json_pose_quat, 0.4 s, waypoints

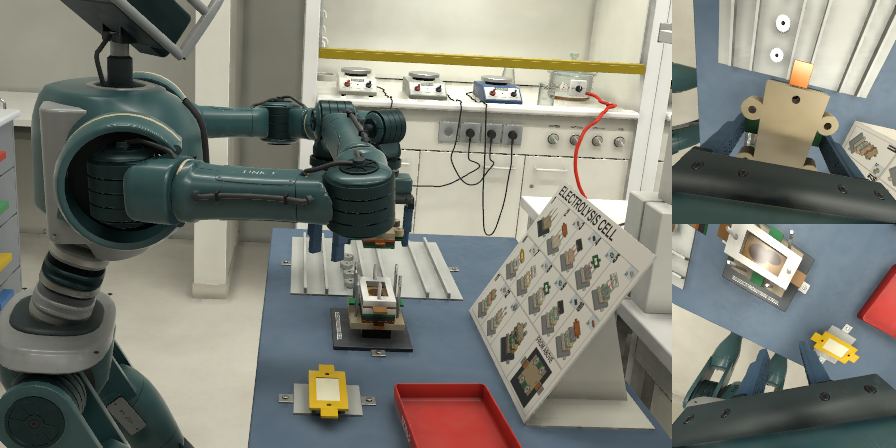R 351 -49 181, -1 -1 -100, 58 -81 0, 42. L 476 138 139, 0 0 -100, 99 -13 0, 95. Base. Camera 128 -1343 619, 17 94 -29, 99 -16 5
{"right": {"position": [0.351, -0.049, 0.181], "rotation": [0.003, 0.953, 0.304, -0.007], "gripper": 0.042}, "left": {"position": [0.476, 0.138, 0.139], "rotation": [0.002, -0.751, -0.661, 0.000], "gripper": 0.095}, "base": [0.000, 0.000, 0.000]}

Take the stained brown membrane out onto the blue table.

{"right": {"position": [0.421, 0.063, 0.156], "rotation": [-0.001, 0.857, 0.515, -0.002]}, "left": {"position": [0.493, 0.261, 0.141], "rotation": [0.003, -0.750, -0.661, -0.001], "gripper": 0.085}}
